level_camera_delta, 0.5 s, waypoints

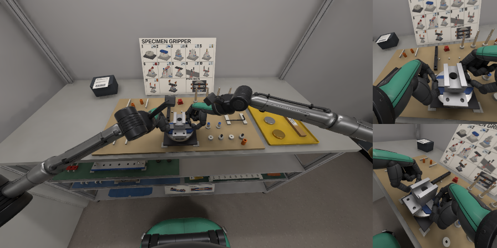R 19 383 333, -39 89 -23, -51 0 86, 0, tips 17 36 106, 19 56 108, 7 44 70, -10 40 62, -21 40 56. L -71 381 330, 42 89 18, 38 1 -93, 0, tips 17 -36 106, 19 -54 108, 6 -44 70, -10 -40 62, -21 -40 56. Base. Head -3 40. Camera 456, 1 74 67, 100 -1 0

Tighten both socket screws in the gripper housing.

R501501500500596500500t503520487i503480485m500500494r500501494l500501496 L501501499499596501500t504476483i505522482m500500495r500499496l500499497 B500500500
